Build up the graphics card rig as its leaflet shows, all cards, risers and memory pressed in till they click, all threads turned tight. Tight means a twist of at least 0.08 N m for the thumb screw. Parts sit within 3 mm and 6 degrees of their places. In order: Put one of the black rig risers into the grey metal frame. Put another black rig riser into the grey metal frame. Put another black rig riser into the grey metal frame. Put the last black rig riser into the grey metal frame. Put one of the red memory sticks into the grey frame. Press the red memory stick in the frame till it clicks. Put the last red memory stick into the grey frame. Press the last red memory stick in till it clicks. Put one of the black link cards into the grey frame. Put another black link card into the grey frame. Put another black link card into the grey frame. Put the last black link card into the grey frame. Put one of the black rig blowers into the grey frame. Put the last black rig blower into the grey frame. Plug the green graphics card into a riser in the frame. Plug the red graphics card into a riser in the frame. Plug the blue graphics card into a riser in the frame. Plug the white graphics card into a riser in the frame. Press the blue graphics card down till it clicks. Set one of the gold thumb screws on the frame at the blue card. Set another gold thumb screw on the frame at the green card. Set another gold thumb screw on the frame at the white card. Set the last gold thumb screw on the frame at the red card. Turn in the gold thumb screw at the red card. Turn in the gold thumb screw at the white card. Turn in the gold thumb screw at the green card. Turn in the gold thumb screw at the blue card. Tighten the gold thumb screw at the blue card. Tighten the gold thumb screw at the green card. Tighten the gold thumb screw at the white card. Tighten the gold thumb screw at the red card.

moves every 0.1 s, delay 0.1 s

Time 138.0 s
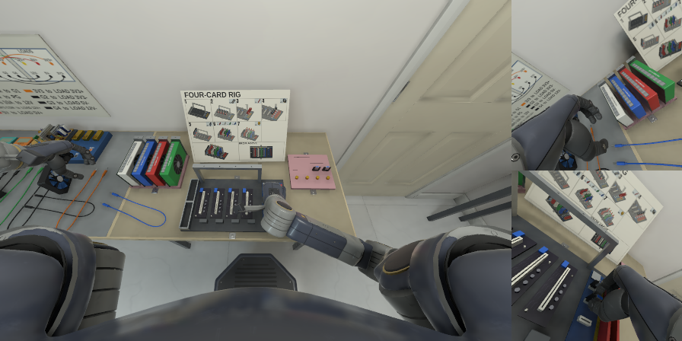C557 R510651315499600507506493600000t517539624i517552625m507545563r490543556l479541554e580625261 L366610324500600500500500400037t515479624i524427625m507427625r490460566l478461560e379582227 E500557

R501502499l500499501
hold
Rt501511497i502489496l500499501
Rl500499501
Ri501489496
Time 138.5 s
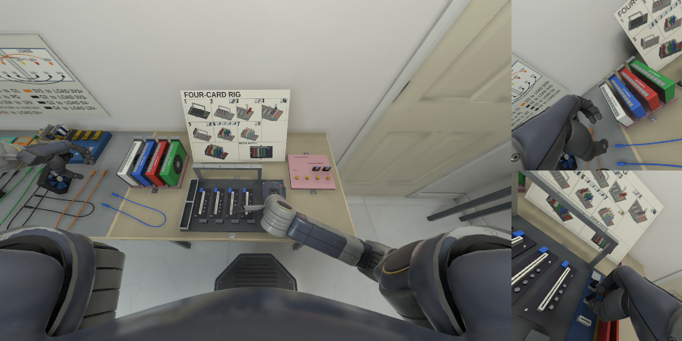C557 R510650315500600507506493600000t517539624i518552626m507545563r490543556l478540555e580625260 L366609324500600500500500400037t515479624i524427625m507427625r490460566l478461560e379582226 E500557

Rl501499501
R501506499
R501509500500501499500
R502510499
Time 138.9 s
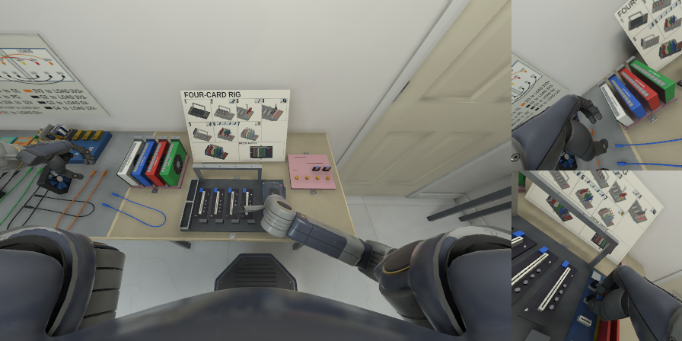C557 R510651315500600507506493600000t517539625i516552626m507545563r490543556l479539556e580625261 L366609324500600500500500400037t515479624i524427625m507427625r490460566l478461560e379582227 E500557

R502510499l501499501
hold
hold
R501502500l501499501
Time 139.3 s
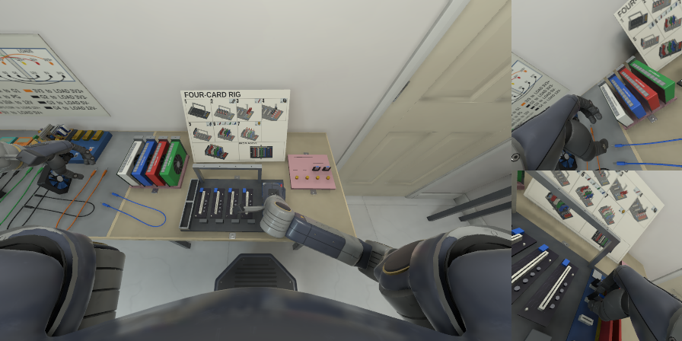C557 R510652315500600507507493600000t516538625i516554626m507545563r490543556l479538556e580625260 L366610324500600500500500400037t515479624i524427625m507427625r490460566l478461560e379582226 E500557

R501498499i502489496
R500498498i501495498
hold
R501499499
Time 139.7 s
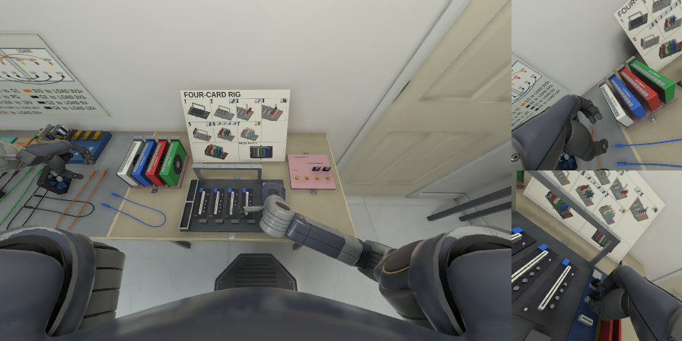C557 R510652315501600507507493600000t517540624i517552625m507545563r490543556l480537557e580625260 L366609324500600500500500400037t515479624i524427625m507427625r490460566l478461560e379582226 E500557

hold
R501499499
R501495499e497502496
R501491499
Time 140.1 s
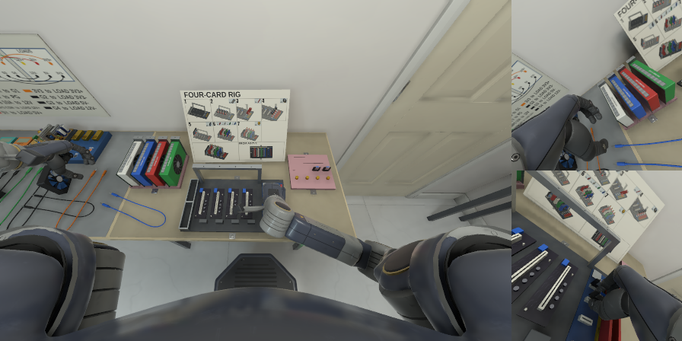C557 R510652315501600507506493600000t517541624i517553626m507545563r490543556l480537557e580625260 L366609324500600500500500400037t515479624i524427625m507427625r490460566l478461560e378582226 E500557

R501490499
R501490499 L501499499
R501494499
hold
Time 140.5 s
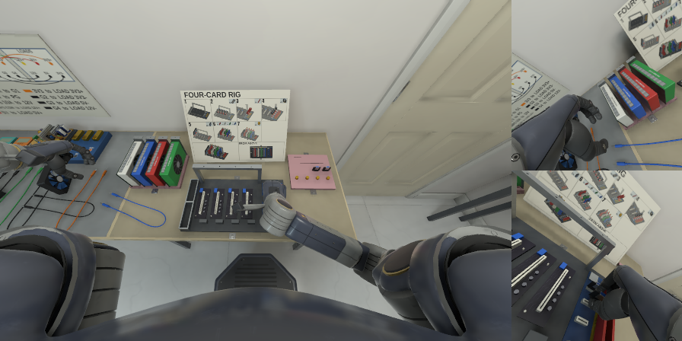C557 R510648315501600507507493600000t517541624i517553626m507545563r490543556l480537557e578626259 L366610324500600500500500400037t515479624i524427625m507427625r490460566l478461560e379582226 E500557

hold
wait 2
R507490498
R515482497500499501500
R528484495499499501500
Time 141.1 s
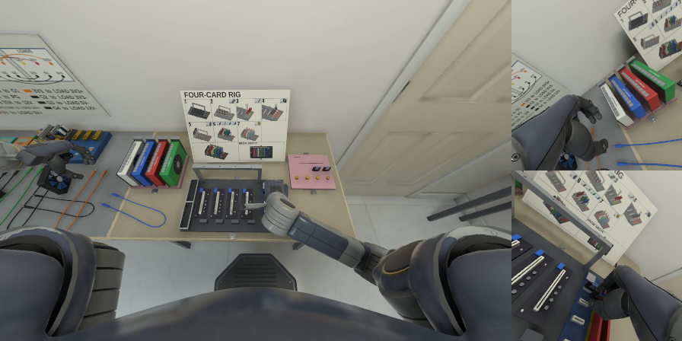C557 R512645314501600507506493600000t517541624i517553626m507545563r490543556l480537557e578626259 L366610324500600500500500400037t515479624i524427625m507427625r490460566l478461560e379582226 E500557

R539490492498499501500
R543498491497498501500
R542505491497498501500
R539508491498499502500
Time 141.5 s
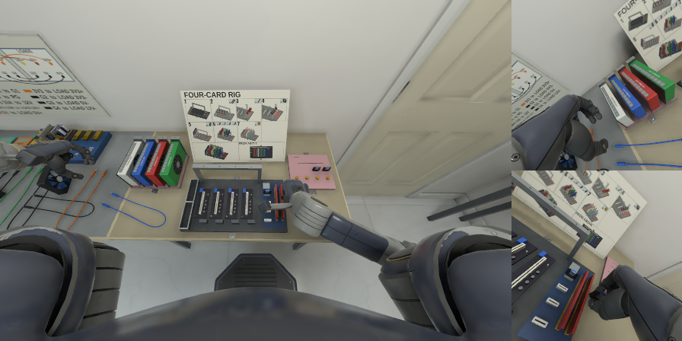C557 R528642311499600504504496600000t517541624i517553626m507545563r490543556l480537557e596616258 L366609324500600500500500400037t515479624i524427625m507427625r490460566l478461560e378582226 E500557

R537510491498499502500
R535513492498498501500
R532516493498498501500
R524522495e516471486
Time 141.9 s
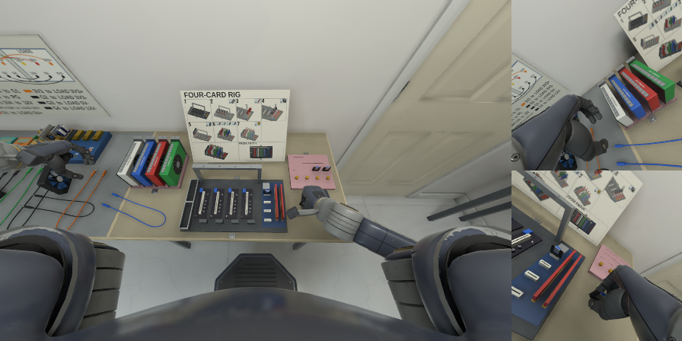C557 R544647308497600501502499600000t517541624i517553626m507545563r490543556l480537557e614598245 L366609324500600500500500400037t515479624i524427625m507427625r490460566l478461560e378582226 E500557

R514526496e509483498
R506521498
R502513499
hold
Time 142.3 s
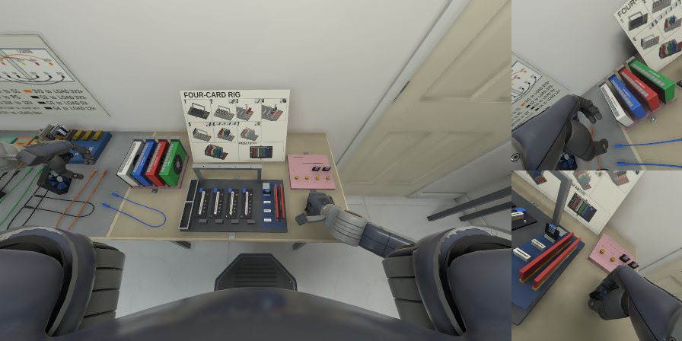C557 R549657307496600500501500600000t517541624i517553626m507545563r490543556l480537557e618590241 L366609324500600500500500400037t515479624i524427625m507427625r490460566l478461560e378582226 E500557

R500501499
hold
hold
Rt501507498i501495498l500499501
Rt500502499i500498499l500500501
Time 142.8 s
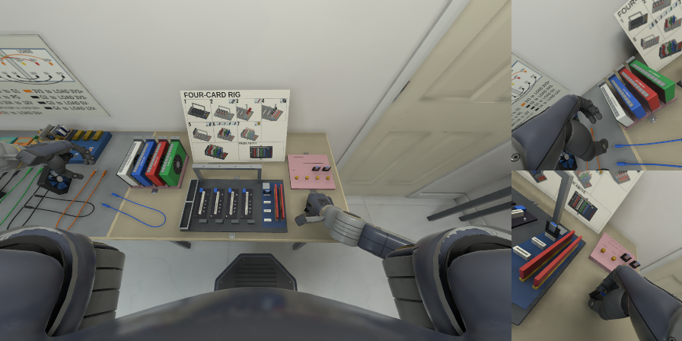C557 R549658307496600500501500600000t517541624i517553626m507545563r490543556l480537557e618591241 L366609324500600500500500400037t515479624i524427625m507427625r490460566l478461560e378582226 E500557

Rt500499500i500501500l500501500
Rt500498500i500502500l500501499
Rt500497500i500503500
Rt500497500i500503500
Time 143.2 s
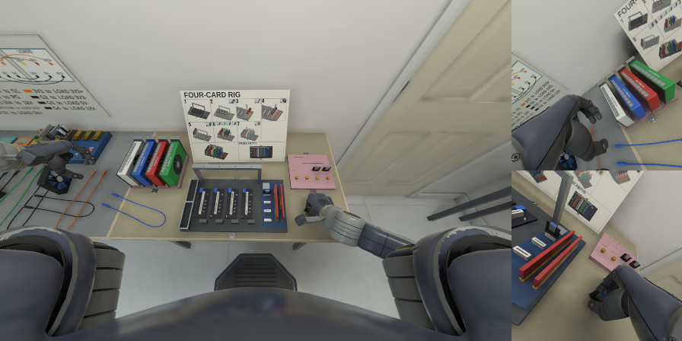C557 R549658307496600500501500600000t517539624i517555626m507545563r490543556l479538557e618591241 L366609324500600500500500400037t515479624i524427625m507427625r490460566l478461560e378582226 E500557

hold
Rt499498500i499502500m500500502r500498504l500501501
hold
Rm500499507r500499503
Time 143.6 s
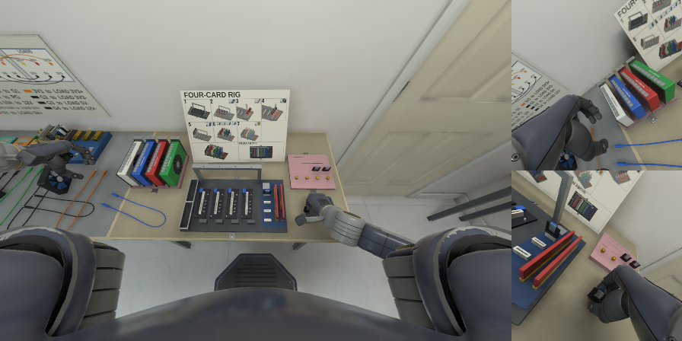C557 R549658307496600500501500600000t517536624i516558626m507545564r490541558l479538557e618591241 L366609324500600500500500400037t515479624i524427625m507427625r490460566l478461560e378582226 E500557

Rt499500500m500499504r500499506l501501501
Rt499500500m500498505
Rm500499504l500500501
Rr500500502l500500501
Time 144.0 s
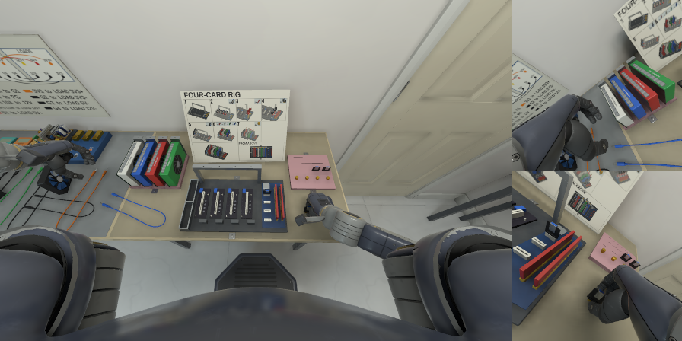C557 R549658307496600500501500600000t515536624i516558626m507543570r490540564l479539559e618591241 L366609324500600500500500400037t515479624i524427625m507427625r490460566l478461560e378582226 E500557

Rr500500502
Rm499501502
R501499498
R501498497
R501498496
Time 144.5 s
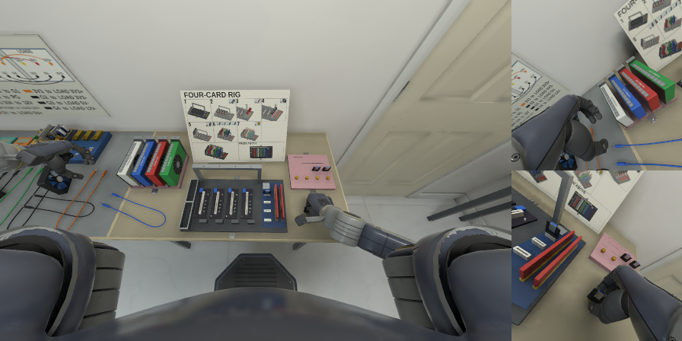C557 R549658306496600500501500600000t515536624i516558626m506543573r490540566l479539560e618591241 L366609324500600500500500400037t515479624i524427625m507427625r490460566l478461560e378582226 E500557

R500499495
R500499495e502497502
R501499496e503494505
R501499498
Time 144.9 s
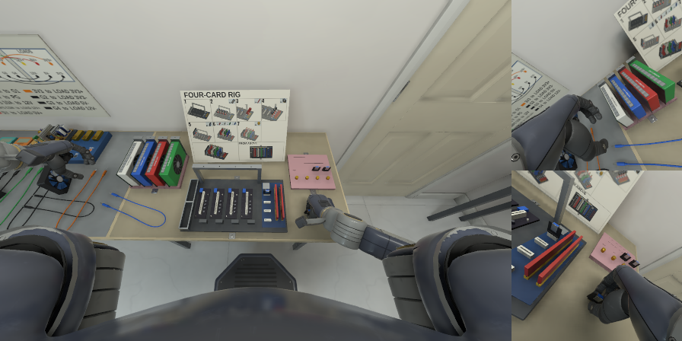C557 R549657305496600500501500600000t515536624i516558626m506543574r490540566l479539560e618590240 L366609324500600500500500400037t515479624i524427625m507427625r490460566l478461560e378582226 E500557

hold
hold
hold
hold
R500498499
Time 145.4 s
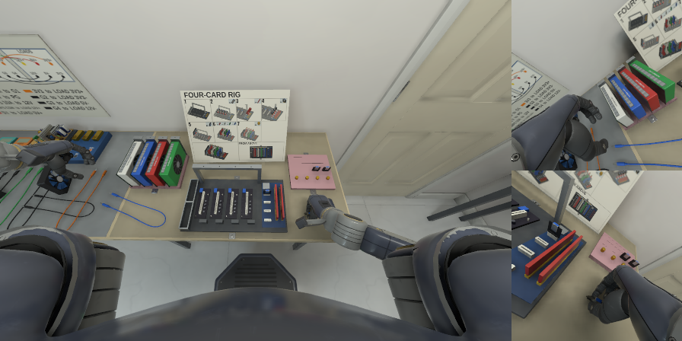C557 R549657305496600500501500600000t515536624i516558626m506543574r490540566l479539560e619589241 L366609324500600500500500400037t515479624i524427625m507427625r490460566l478461560e378582226 E500557

R500495499500500499500
R500494499500500498500
R500495499500500498500
R500496499
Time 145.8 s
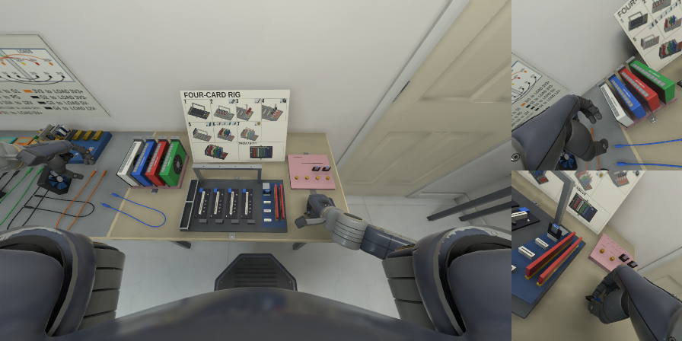C557 R549655305498600500501500600000t515536624i516558626m506543574r490540566l479539560e619589242 L366609324500600500500500400037t515479624i524427625m507427625r490460566l478461560e378582226 E500557

R500495500500500499500
R500495500
R500496500
R501497500
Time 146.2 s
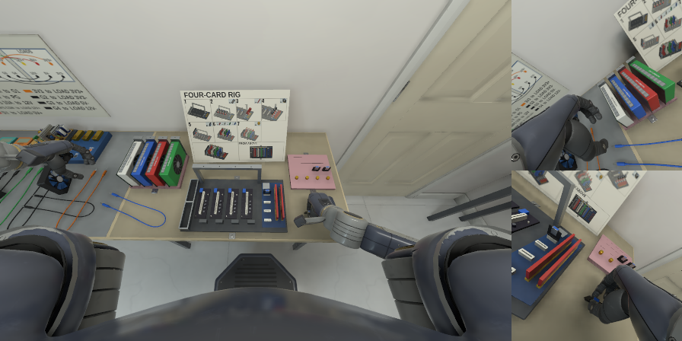C557 R549653305499600500501500600000t515536624i516558626m506543574r490540566l479539560e619589243 L366609324500600500500500400037t515479624i524427625m507427625r490460566l478461560e378582226 E500557

hold
hold
hold
R500500499t500505500i501495500
hold
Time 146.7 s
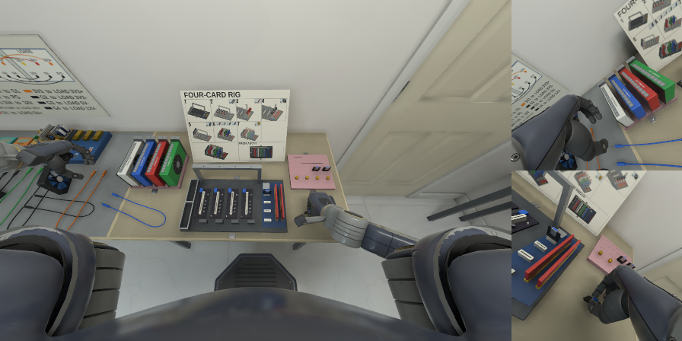C557 R549653305499600500501500600000t515536624i516558626m506543574r490540566l479539560e619589243 L366609324500600500500500400037t515479624i524427625m507427625r490460566l478461560e378582226 E500557

Rt500505500i501495500
Rt500504498i500496498
Rt501509496i502490496m500500498r500501498l500501498
Rt501514494i502485493m500500497r500500497l501500497
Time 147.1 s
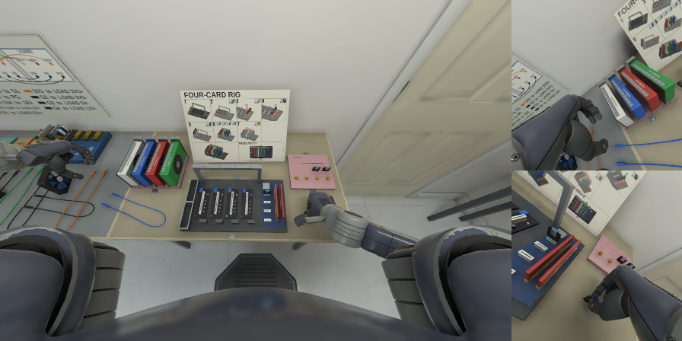C557 R549653305499600500501500600000t515538625i516556626m506543574r490540566l479539559e619589243 L366609324500600500500500400037t515479624i524427625m507427625r490460566l478461560e378582226 E500557

R501497499l501500497
R501492499i502486495m500500497r500500497l501500497
R498486500t502514495m500500497r500500497
R492480501l500500498
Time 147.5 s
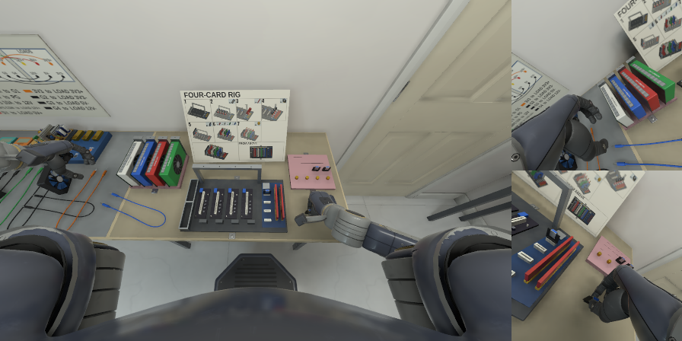C557 R549650305499600500501500600000t515538624i516555625m506544570r491540562l479539556e619588243 L366609324500600500500500400037t515479624i524427625m507427625r490460566l478461560e378582226 E500557

R483477504m500500497r500500497l500500498
R471477507
R462478509m500500497r499500497l500501498
R458480510500501499500
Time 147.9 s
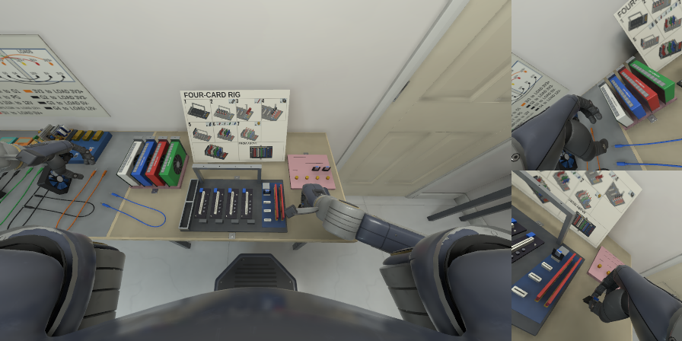C557 R539640308499600500501500600000t515538624i516555626m506544567r491540559l479539554e615596253 L366609324500600500500500400037t515479624i524427625m507427625r490460566l478461560e378582226 E500557

R457485509m500500497r500501498l500501498e447542545
R456492509500501500500e446532538
R458502508e452523528
R464511507500501501500m500501498r499501499l500501499e463515518
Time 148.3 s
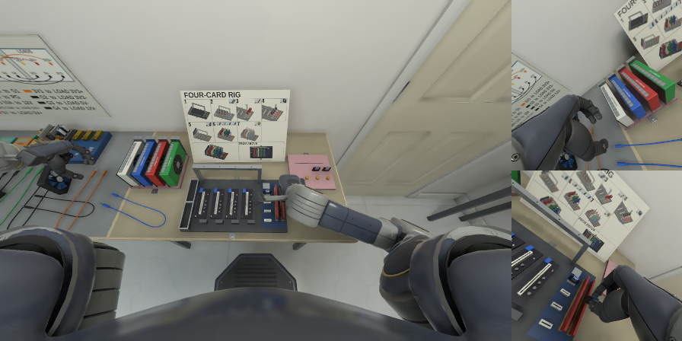C557 R519635312500600499503501600000t515538624i516555626m506544564r491541557l479541551e593614272 L366610324500600500500500400037t515479624i524427625m507427625r490460566l478461560e379582226 E500557

R475517505
R488521502
R496517500r500502499
R500507500
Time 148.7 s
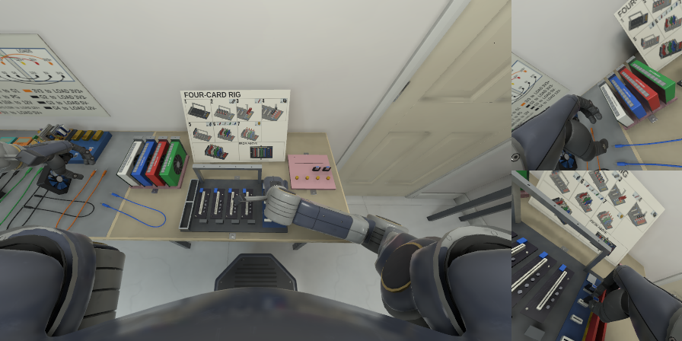C557 R510643314499600499504501600000t515538624i516555626m506545563r490541556l478542551e583618276 L366610324500600500500500400037t515479624i524427625m507427625r490460566l478461560e379582226 E500557

R501501499
hold
hold
Rl501499502
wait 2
Rl501500502
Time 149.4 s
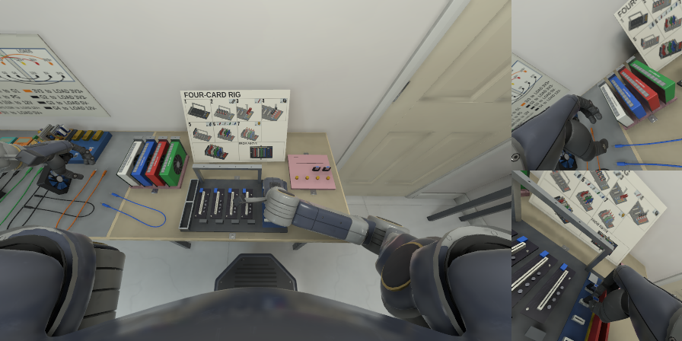C557 R510644315499600499504501600000t515538624i516555626m506545563r490543556l479541552e583618275 L366609324500600500500500400037t515479624i524427625m507427625r490460566l478461560e379582226 E500557

Rl501500502
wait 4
R501503500504503500500
R501506500508505500500
R501504499506504500500
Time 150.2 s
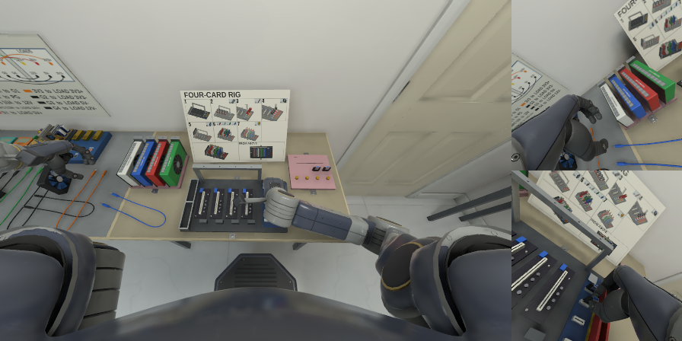C557 R510645315499600502505498600000t515538624i516555626m506545563r490543556l479541554e583618275 L366610324500600500500500400037t515479624i524427625m507427625r490460566l478461560e379582226 E500557

R501501499
hold
hold
R501501499
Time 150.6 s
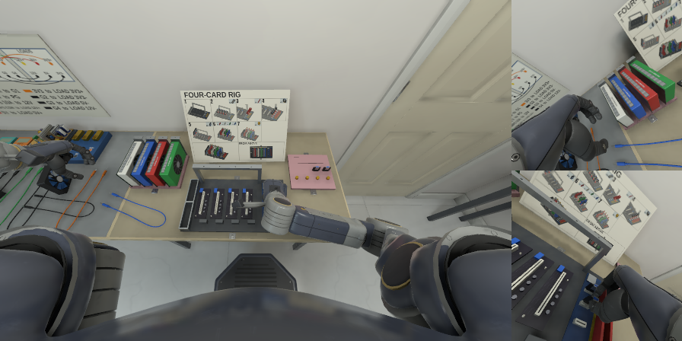C557 R510646315499600507509493599000t515538624i516555626m506545563r490543556l479541554e583619274 L366610324500600500500500400037t515479624i524427625m507427625r490460566l478461560e379582226 E500557

R502503499
hold
R501501499
R501502499
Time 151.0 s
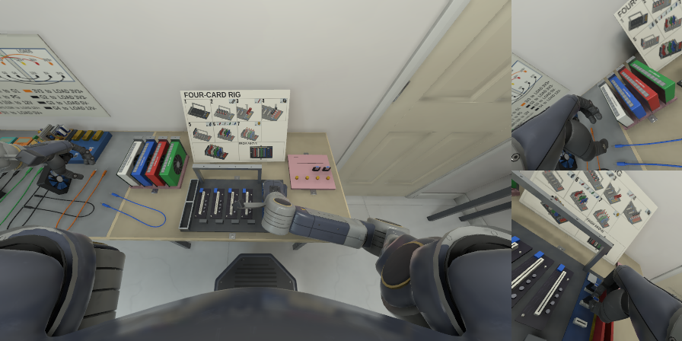C557 R510647315499600507509493599000t515538624i516555626m506545563r490543556l479541554e584619274 L366609324500600500500500400037t515479624i524427625m507427625r490460566l478461560e379582226 E500557

R501502499
R501502500
R501503499
R501503499
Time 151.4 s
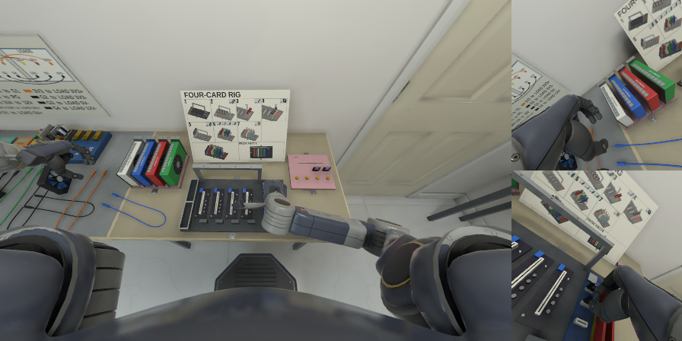C557 R510648315499600507509493599000t515539624i516555626m506545563r490543556l479541554e584619274 L366610324500600500500500400037t515479624i524427625m507427625r490460566l478461560e379582226 E500557

hold
hold
R501505499
R501508499
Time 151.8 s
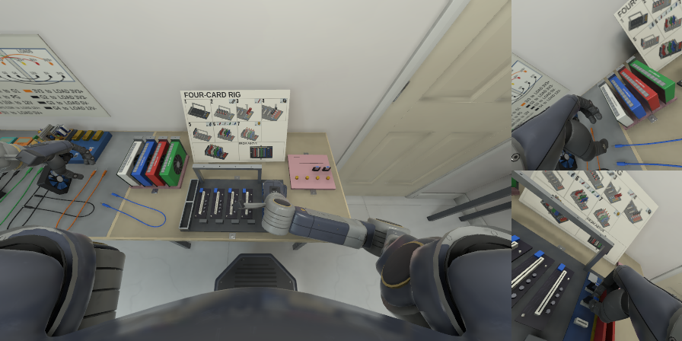C557 R510648315499600507509493599000t515539624i516555626m506545563r490543556l479541554e584619274 L366610324500600500500500400037t515479624i524427625m507427625r490460566l478461560e379582226 E500557

R501508499
R501506499
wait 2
R501503499
R501501499
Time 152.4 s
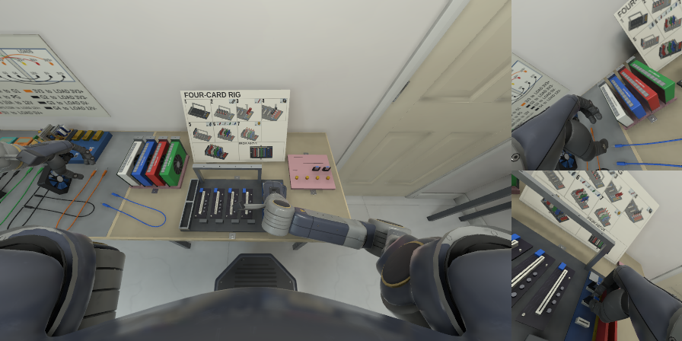C557 R510649316499600507509493599000t515539624i516555626m506545563r490543556l479541554e584618274 L366610324500600500500500400037t515479624i524427625m507427625r490460566l478461560e379582227 E500557

R501501499
R501501499
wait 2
R501501499t501507498i501493498l500499501
R501500499t500499500i500499500l500500501
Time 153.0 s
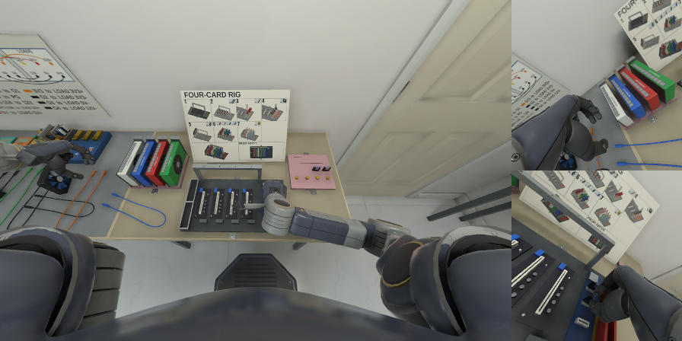C557 R510649315499600507509493599000t515539624i516555626m506545563r490543556l479541554e584619274 L366609324500600500500500400037t515479624i524427625m507427625r490460566l478461560e379582226 E500557

Rt500498500i500501500l500501500
R501498499t500497500i500502500l500501500
R502489499t500497500i499504500
R504480501t500495500i499506499m500500502r500499502l500499501
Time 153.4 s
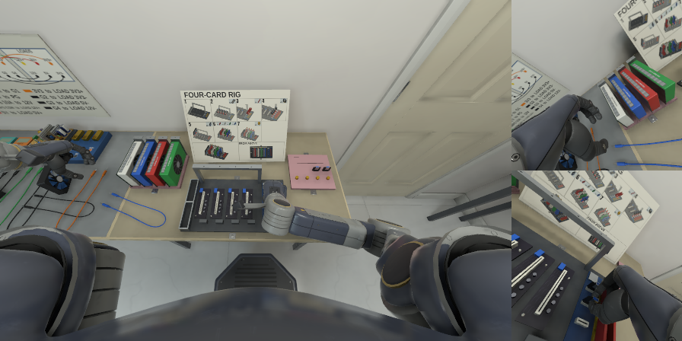C557 R510648315499600507509493599001t515536624i516557626m506545563r490543556l478541554e584619274 L366609324500600500500500400037t515479624i524427625m507427625r490460566l478461560e379582226 E500557

R513476508t500497500m500497504r500496504l500500502
R525478516499499500500m500500505r500499505
R536486524499498500500t501499500i500501500m500498505r500499503l501500502e531483496
R542494528499498500500m500500506r500501505l500500502e537479490
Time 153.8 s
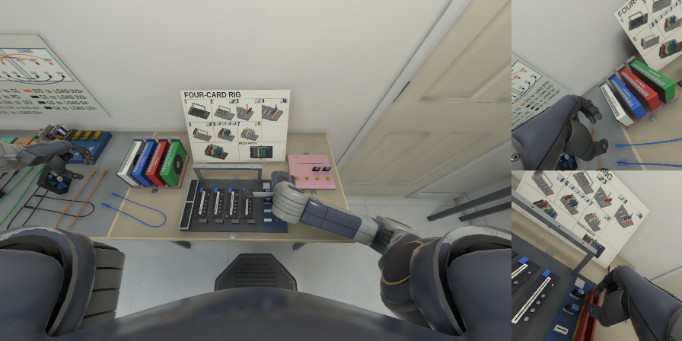C557 R518639320499600506508494600006t515532624i515563625m506544567r490541560l478541556e587617274 L366610324500600500500500400037t515479624i524427625m507427625r490460566l478461560e379582226 E500557

R545497530498498500500m500500505
R545497530498498500500m500501504l500500502
R544496530499498500500m500500502r500500502
R544496530499498500500m500500502e522481489
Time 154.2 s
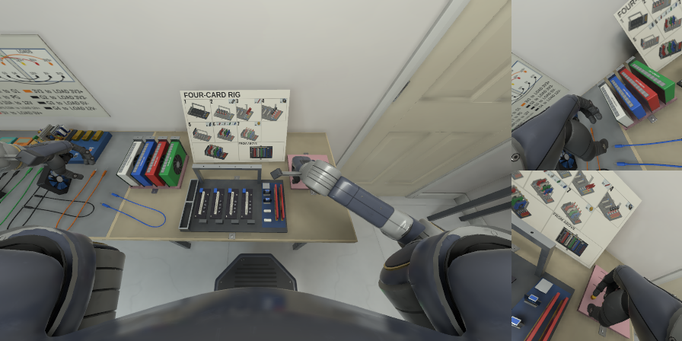C557 R537637334499600503505497600007t515532624i516563625m506543573r490541564l478540558e601608268 L366609324500600500500500400037t515479624i524427625m507427625r490460566l478461560e378582226 E500557

R545497530r500499501l501499500e520480492
R544498529499499500500r500499501l501499500
R540504526499498500500
R533511521l500499501
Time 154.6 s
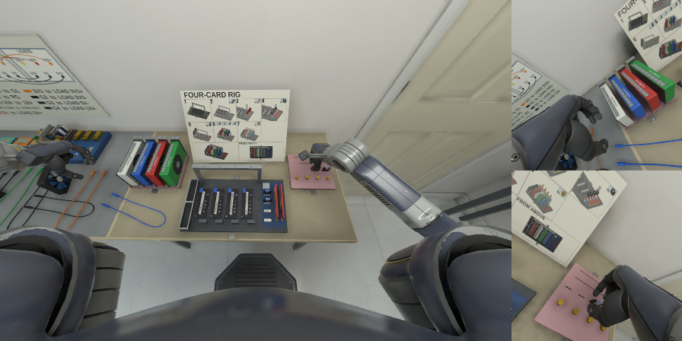C557 R556637347500600501502499600007t515532624i516562625m506543574r490540566l479540559e610600265 L366609324500600500500500400037t515479624i524427625m507427625r490460566l478461560e378582226 E500557

R521518513500500500500
R509521506
R503515501
hold
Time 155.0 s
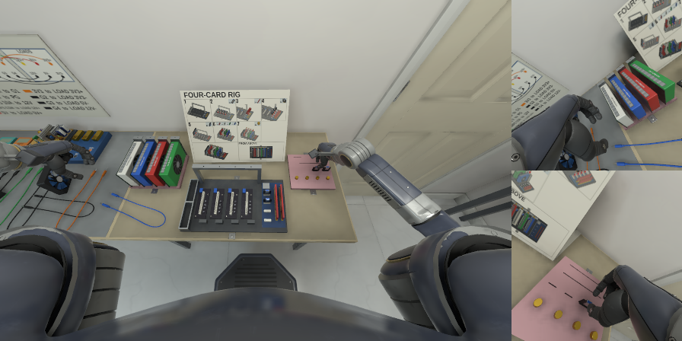C557 R564645353499600500501500600007t515532624i516562625m506543574r490540566l478539560e610600263 L366609324500600500500500400037t515479624i524427625m507427625r490460566l478461560e378582226 E500557

hold
hold
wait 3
R499499499
hold
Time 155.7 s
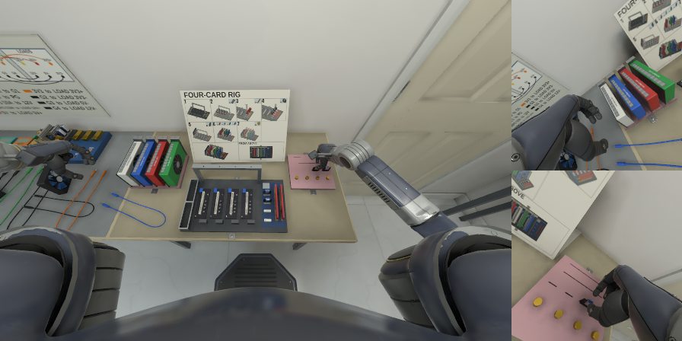C557 R564645353500600500501500600007t515532624i516562625m506543574r490540566l478539560e610600262 L366609324500600500500500400037t515479624i524427625m507427625r490460566l478461560e378582226 E500557

hold
hold
R502507499
R504513500500500499500e500501499
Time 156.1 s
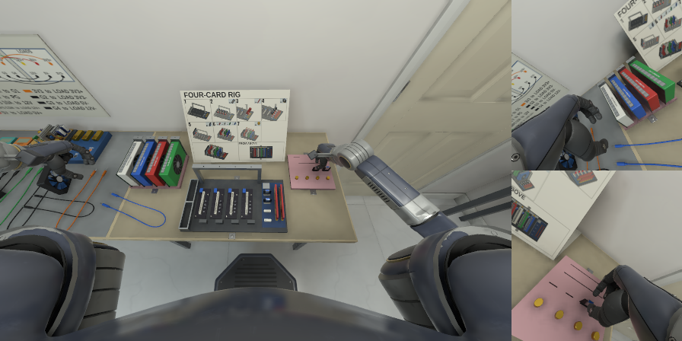C557 R563645353500600500501500600007t515532624i516562625m506543574r490540566l478539560e610600262 L366609324500600500500500400037t515479624i524427625m507427625r490460566l478461560e378582226 E500557

R503513500
R501511499
R500506499
hold
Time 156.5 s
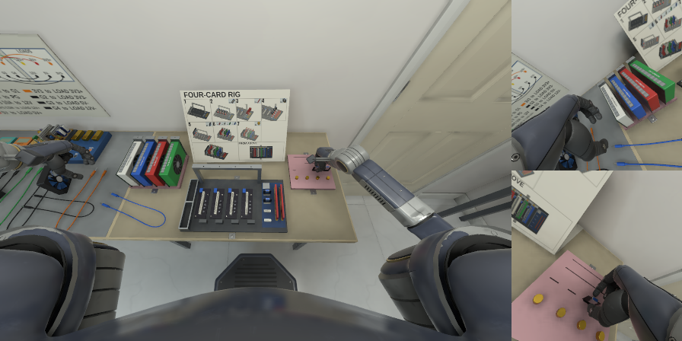C557 R564651353500600500501500600007t515532624i516562625m506543574r490540566l478539560e609602261 L366609324500600500500500400037t515479624i524427625m507427625r490460566l478461560e378582226 E500557

R501500499
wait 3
Rt499504500i500496500
hold
Ri500496500
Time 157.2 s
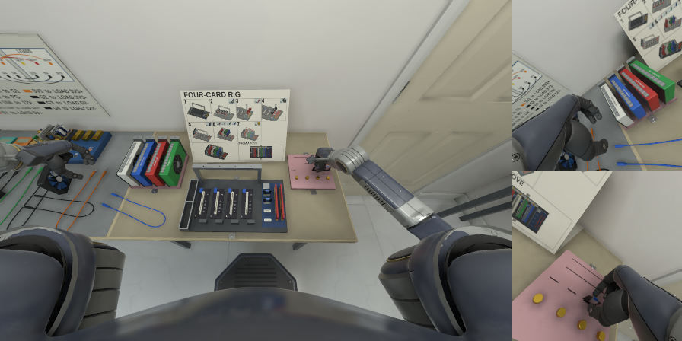C557 R564651353501600500501500600004t515533624i516561625m506543574r490540566l478539560e609602261 L366609324500600500500500400037t515479624i524427625m507427625r490460566l478461560e378582226 E500557

Rt500503500i500496500
Rt500503500i500496500
Rt500503500i500496500
Rt501500500i500499500
